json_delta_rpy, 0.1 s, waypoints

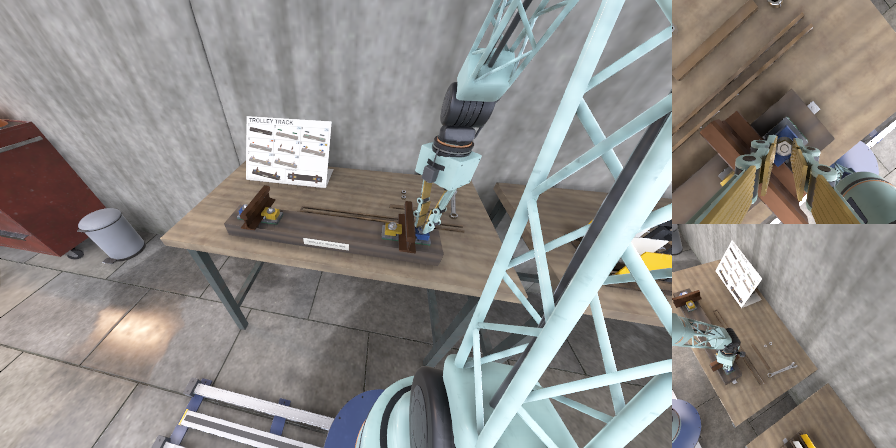R 465 -262 129, 0 0 -100, -98 -18 0, 23. Base. Head -20 42. Camera 59 182 597, 70 -25 -66, -34 -94 0

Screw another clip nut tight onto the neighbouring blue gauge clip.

{"arm": {"position": {"x": -1.6, "y": 0.7, "z": 0.1}, "rotation": {"roll": 0.0, "pitch": 0.0, "yaw": 1.3}, "grip": 0.05}, "base": {"forward": -0.1, "left": -0.2, "turn_left": 0.0}, "head": {"pan": 0.6, "tilt": -0.1}}
